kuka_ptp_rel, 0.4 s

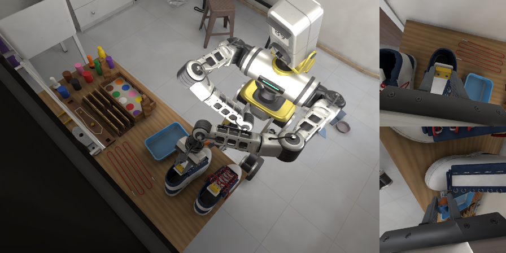R joints 106 7 -117 118 78 -90 25, 368 -70 886, 40 -37 -84, 91 1 42, 22. L joints 98 -5 -98 63 77 -74 65, 565 -93 962, 45 -5 -89, -12 -99 0, 35. Torso joints 372. Base. Camera 820 93 1859, -41 -27 -87, -62 78 5

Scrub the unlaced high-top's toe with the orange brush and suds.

R: PTP_REL {A1 1.37, A2 -1.97, A3 3.76, A4 -0.53, A5 3.72, A6 -2.08, A7 0.32}
R: GRIP(0.0)
L: PTP_REL {A1 -0.01, A2 -0.05, A3 0.00, A4 -0.08, A5 0.01, A6 0.00, A7 -0.03}
L: GRIP(0.2)
